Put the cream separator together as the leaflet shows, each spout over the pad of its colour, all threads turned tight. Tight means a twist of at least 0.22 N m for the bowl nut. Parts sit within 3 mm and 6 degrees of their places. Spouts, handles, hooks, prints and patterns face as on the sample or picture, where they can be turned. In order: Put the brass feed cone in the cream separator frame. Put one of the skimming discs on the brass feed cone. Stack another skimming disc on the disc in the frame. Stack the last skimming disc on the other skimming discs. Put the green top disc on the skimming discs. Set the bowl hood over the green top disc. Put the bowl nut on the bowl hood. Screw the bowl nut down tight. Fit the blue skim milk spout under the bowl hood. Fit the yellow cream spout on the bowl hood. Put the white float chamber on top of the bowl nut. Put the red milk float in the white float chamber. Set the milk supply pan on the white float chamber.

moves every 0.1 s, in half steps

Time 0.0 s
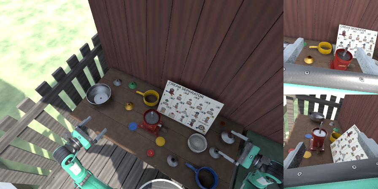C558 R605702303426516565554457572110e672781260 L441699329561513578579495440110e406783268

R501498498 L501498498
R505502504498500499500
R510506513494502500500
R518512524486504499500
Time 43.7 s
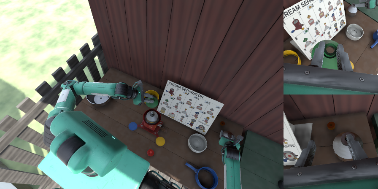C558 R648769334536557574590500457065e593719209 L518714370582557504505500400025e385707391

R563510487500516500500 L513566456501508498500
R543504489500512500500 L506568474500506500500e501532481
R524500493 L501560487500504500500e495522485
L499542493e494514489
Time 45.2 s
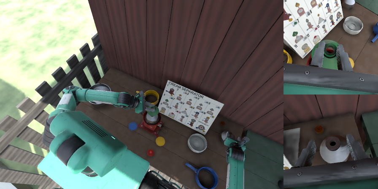C558 R656771332540557571587500451065e593720212 L519730366582557501501500400025e385716385

hold
L494512498
L493528497
L493540497
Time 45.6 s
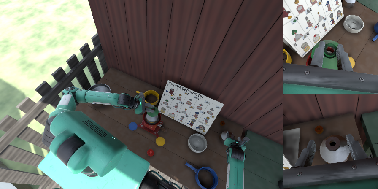C558 R656771332540557571587500451065e593720212 L519734365582557501501500400025e384717384

R497498501500502500494 L494546498
R501514507 L497548501
R505532515498502499495 L498546499
R506538517e497516533 L498538499
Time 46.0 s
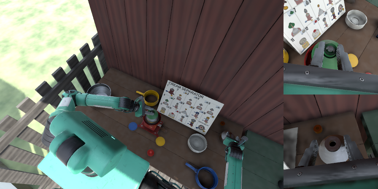C558 R657774334541558571586500450054e592723215 L519744365582557501501500400025e382721380

R506534517 L496528499
R506528513 L496520499
R503520510 L496514499
R500508504 L496506499
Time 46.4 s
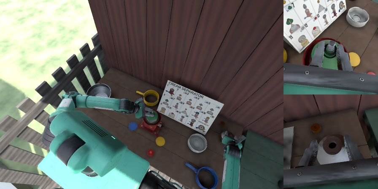C558 R659782337541558570586500449054e592725221 L519749365582557501501501400025e381723378

hold
R498498499
R498498499501500498460 L496498499500502500518
R498498499501500498460
R496496499500500500460
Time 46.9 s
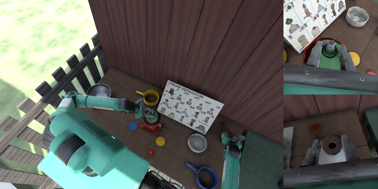C558 R659782337542557571586499449036e592725221 L519749365582557500500500400043e381723379

R496498499500500500464
hold
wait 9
R500498500
hold
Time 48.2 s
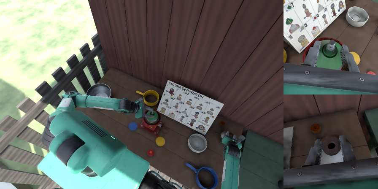C558 R659782337542557571586499449037e592725221 L519749365582557500500500400043e381723379

hold
hold
R498482499 L486490499
R494462500 L472482500e477480508
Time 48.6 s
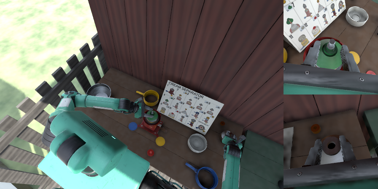C558 R659781337542557570586499449037e592725221 L518749365582557500500500400043e380722379

R481434503500492500500 L464476499e471474508
R465412506500486500500 L461476502500498500500e468476505
R453400509500484500500 L470482516500496500500
R446400511503486499500 L483488536500494500500
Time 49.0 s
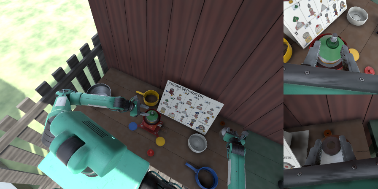C558 R652765339536558573590499456037e596717215 L511744367582557502501501400043e373717380

R443400514503484499500 L498494564500492500500
R438402514500482500500e526446482 L508500583500490500500
R438400514500482500500 L514502596500488500500
R437400512500482500500 L516504601500486500500
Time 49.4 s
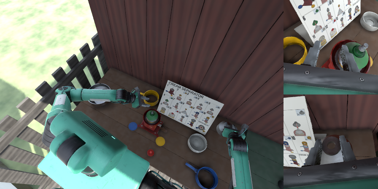C558 R638741342525558577595500469037e601707210 L513744387582557508510500401043e374714383

R435404511502480501500 L516504601500486500500e524486520
R430406513503480499500 L516504601500486500500e528484522
R425408515501482498500 L516504601500486500500
R421414516500482500500 L517504599500486500500
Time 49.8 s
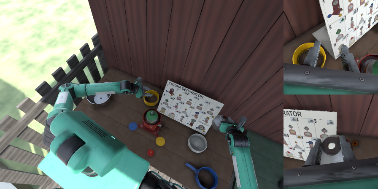C558 R623722345515558580598499482037e605698209 L517746409580558516520500402043e380711387

R414422517502480501500 L517504599500486500500
R409430518502478501500 L514504594500488500500
R400440518500476500500 L512502578500490500500e535490514
R395452521500476500500 L508502561502490501500e530492512
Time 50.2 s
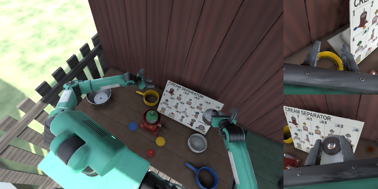C558 R603709350501558581600500499037e606697213 L521747428578558523528499404043e387709390

R390468521502478501500 L505502541
R386482521502478501500 L502500522501496498500
R384490521500476500500 L499498508
R384498521500478500500 L497498501
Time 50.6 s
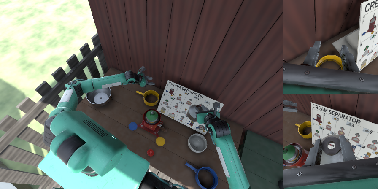C558 R579706354487558581599500516037e606703224 L522748433578557525531500405043e390709391

R386506521500480500500
R389510520500480500500
R389512520500480500500
R387516520500480500500
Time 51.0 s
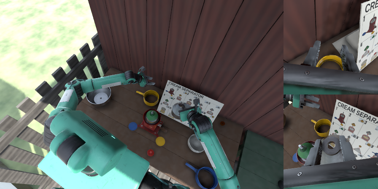C558 R557708359477558578596500529037e603713238 L522747433578557525531500405043e390709391

R387518520500480500500
R389522518500482500500
R392524517500484500500 L499498497
R396522517502484501500
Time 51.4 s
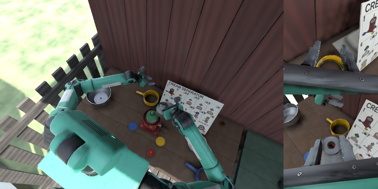C558 R530714364465558574590500543037e596722253 L522748433578557525531500405043e390709391

R411520514502486501500
R429518511500488500500
R453512505500492500500
R471506502500496500500
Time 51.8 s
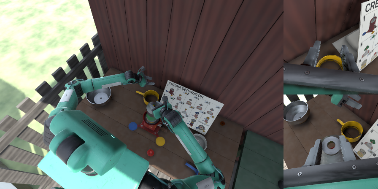C558 R517718367460558571587500549037e589728262 L522748433578557525531500405043e390709391

R487502499500498500500
hold
hold
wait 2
L501498496
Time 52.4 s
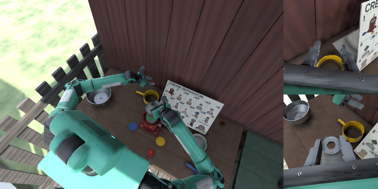C558 R516718367459558571587500550037e588728263 L522748433578557525531500405043e390709391

R501498496
hold
hold
hold
R499512497
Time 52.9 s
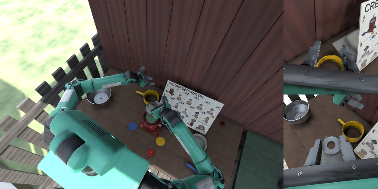C558 R516718367459558571587500550037e588728263 L522748433578557525531500405043e390709391

R498528499
R498538499e498508484
R498540499
R500544500
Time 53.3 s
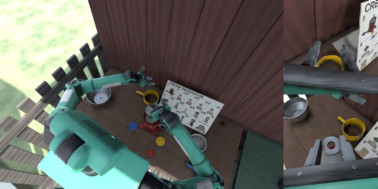C558 R516726367459558571587500550037e587730259 L522748433578557525531500405043e390709391

R500546500
R499548497
R500548496
R500548496
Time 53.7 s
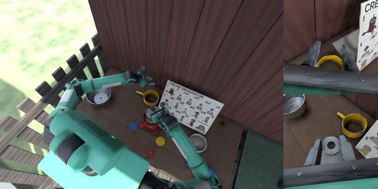C558 R516737367459558571587500550037e585734254 L522748433578557525531500405043e390709391

R501546498
R501536498
R499526497
R499518497
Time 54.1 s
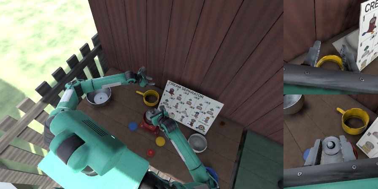C558 R516746367459558571587500550037e583736251 L522748433578557525531500405043e390709391

R499514497
hold
R498504499500500500519
R498504499498500499500
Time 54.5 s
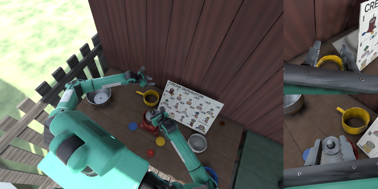C558 R516747367459557571587500550037e583737250 L522747433578557525531500405043e390709391

hold
hold
hold
hold
hold
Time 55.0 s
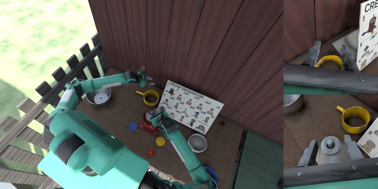C558 R516748367459558571587500550056e583737250 L522748433578557525531500405043e390709391

R504484491
R509472482
R516466476
R524466477500502500500
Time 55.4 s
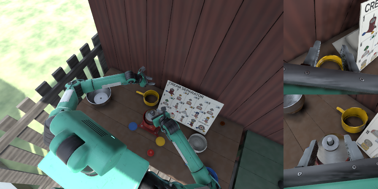C558 R519742364459558571587500550056e585735249 L522748433578557525531500405043e390709391

R547468484500506500500
R573474490500510500500e538462470
R595480495500512500500
R605484496500512500500
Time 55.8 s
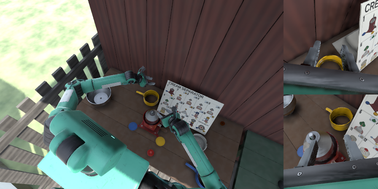C558 R536737362465558573590500543056e593727242 L522748433578557525531500405043e390709391

R610486499502512501500
R610488499502514501500
R610488501500514500500
R610488501500514500500
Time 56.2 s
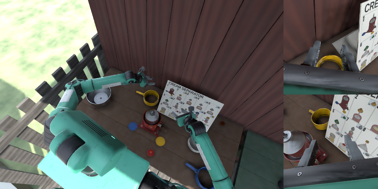C558 R560735362472558577594501534056e600718233 L522748433578557525531500405043e390709391

R610488501500514500500e524458477
R608488500500514500500
R610486501501512498500
R608488498501512498500
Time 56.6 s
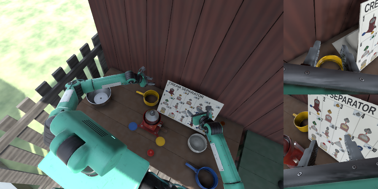C558 R585733362480558579597500525056e604709228 L522748433578557525531500405043e390709391

R608488498500512500500
R608488500500512500500
R608488500500514500500
R608490500500514500500
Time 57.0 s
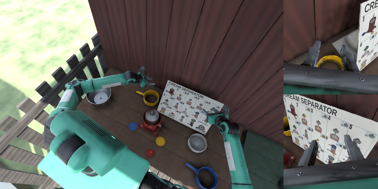C558 R606731363486558581599501516056e606705226 L522748433578557525531500405043e390709391

R608492500500514500500
R608494500501516498500
R608496500501518498500
R606498499500520500500
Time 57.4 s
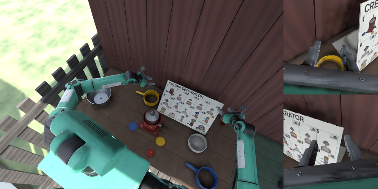C558 R634730363498557582600500503056e607703229 L522748433578557525531500405043e390709391

R595514499500520500500
R582534500500520500500
R566562501500520500500
R555584498501520498500
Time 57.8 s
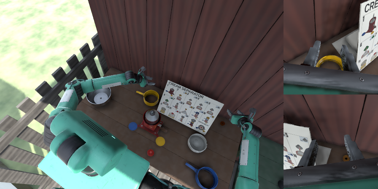C558 R652740363509557581599501488056e606706234 L522748433578557525531500405043e390709391

R539598498501518498500
R526602500500516500500
R513606499498514499500
R504608500499512497500
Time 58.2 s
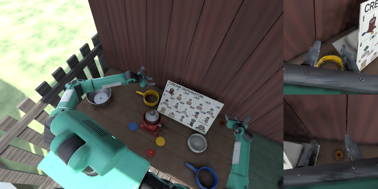C558 R657763363519558580597500477056e602714239 L522748433578557525531500405043e390709391

R502606501501514498500
R499602497500514500500
R499586497500512500500
R498568499500510500500
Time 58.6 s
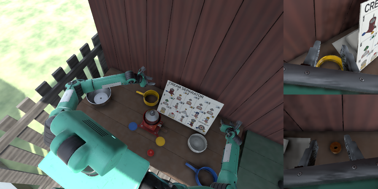C558 R658784362526557578595500468056e596723245 L522748433578557525531500405043e390709391

R498546499
R498526499500504500500
R499510497
hold
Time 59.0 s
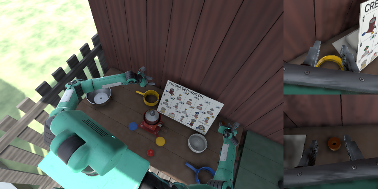C558 R658790362528557577594501466056e593726249 L522748433578557525531500405043e390709391

hold
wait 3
R496494500
hold
R496494500
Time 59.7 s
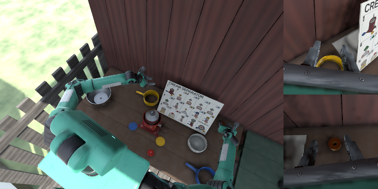C558 R658790363528557577594501466056e593726248 L522748433578557525531500405043e390709391

hold
hold
R505514504498500499495
R508532512499500497492
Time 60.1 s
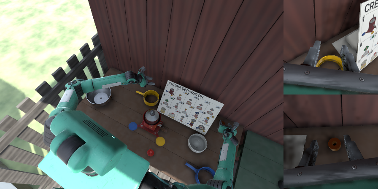C558 R658790363528557577594500466054e593726250 L522748433578557525531500405043e390709391

R506538517
R506534517
R505528515
R501522509500500500500
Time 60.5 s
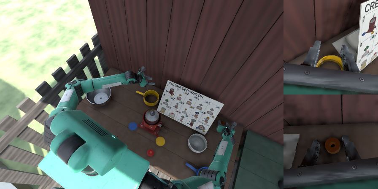C558 R661799367529558577594499466048e588729262 L522748433578557525531500405043e390709391

R499510504
hold
R498496499500500500500
R498496499500500500460
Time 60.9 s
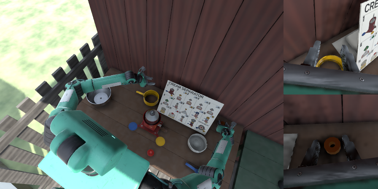C558 R661801367528558577594499466048e587729265 L522748433578557525531500405043e390709391

R496496499500500500460
R497496497500500500467
hold
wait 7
R497496497
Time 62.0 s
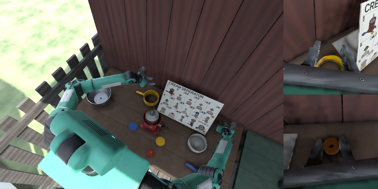C558 R661801367528558577594500466032e587729265 L522748433578557525531500405043e390709391

hold
hold
hold
R499480497
R499460497
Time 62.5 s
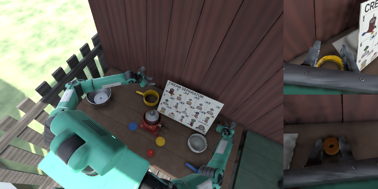C558 R661801367528558577594500466032e587729264 L522748433578557525531500405043e390709391

R500434496500496500500
R497412497500490500500
R497394497500490500500
R496388499500490500500
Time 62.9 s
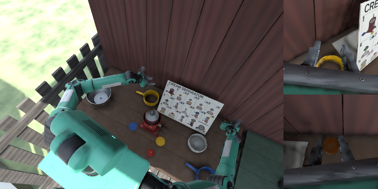C558 R661783367524558578596500470032e596722252 L522748433578557525531500405043e390709391

R496386499500488500500
R496386500502486501500
R494386500503486499500
R487386499501486498500
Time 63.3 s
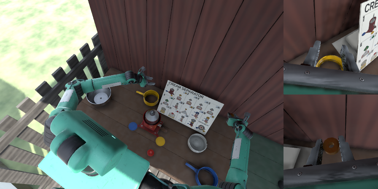C558 R660762367518558580598500479032e603713245 L522748433578557525531500405043e390709391

R475388499500484500500
R460396497500482500500e515472484
R442406499502482501500
R425418498502482501500
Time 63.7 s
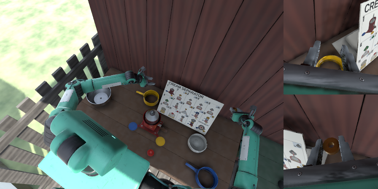C558 R652737367507557582600499492032e607705239 L522748433578557525531500405043e390709391

R410434499500482500500
R399450499500482500500
R390466499500484500500
R389480499500486500500
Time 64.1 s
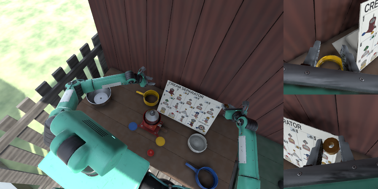C558 R631726367496558582600499505032e608702233 L522748433578557525531500405043e390709391

R387490498500486500500
R386494500502486501500
R386496500502486501500
R387498498500486500500
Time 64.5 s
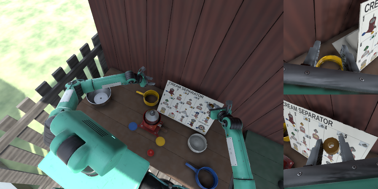C558 R606725367488557581599500515032e608703231 L522748433578557525531500405043e390709391

R387500498500488500500
R387502498500488500500
R387504498500486500500
R389504499500486500500
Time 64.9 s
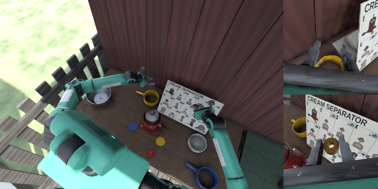C558 R585725367481557580597500523032e606707233 L522748433578557525531500405043e390709391

R389508499500486500500
R389510499500486500500
R387512498500486500500
R387514498500486500500
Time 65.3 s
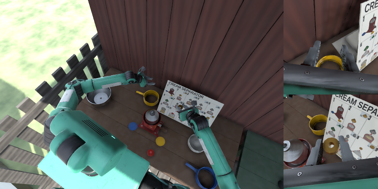C558 R557728367472557577594500534032e602714239 L522748433578557525531500405043e390709391

R389518497500486500500
R389520497500486500500 L499498497
R389522497500488500500e468540543
R396522497500488500500
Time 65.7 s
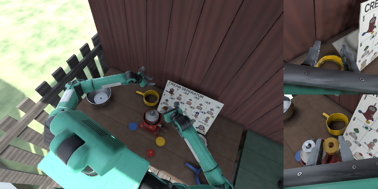C558 R533733367465557574590500544032e595724248 L522748433578557525531500405043e390709391

R411522497500488500500
R429518495500490500500
R452512496
R473506498500498500500
